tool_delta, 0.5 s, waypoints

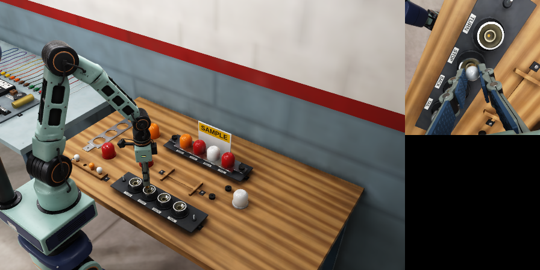R -230 1076 1181, -1 100 0, -14 0 99, 23. Base. Camera 1190, 0 59 81, 100 1 0

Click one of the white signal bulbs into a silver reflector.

R493494508500499500496 B500501500
